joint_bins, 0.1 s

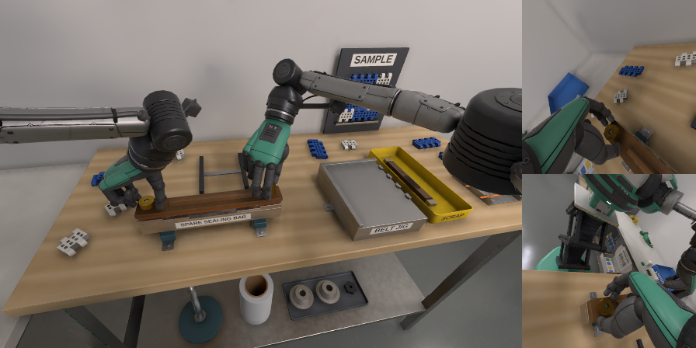R joints 101 29 -97 63 131 -97 -106, 516 -121 950, -1 1 -100, -78 62 1, 38, tips 15 20 125, 24 73 126, 6 73 125, -10 40 66, -22 39 60. L joints 112 28 -107 100 74 -103 135, 518 130 947, 1 -1 -100, -41 -91 1, 38, tips 15 -20 125, 24 -74 126, 6 -73 125, -10 -40 66, -21 -39 60. Torso joints 232. Base. Head -12 31. Camera 150 -18 1293, 75 -17 -63, -20 -98 3

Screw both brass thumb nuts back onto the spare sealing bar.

128 125 128 126 126 125 122 102 128 128 128 128 128 128 128 128 128 128 128 128 128 128 128 129 125 126 124 133 127 133 103 128 128 128 128 128 128 128 128 128 128 128 128 128 128 128 128 128 128 128 128 128
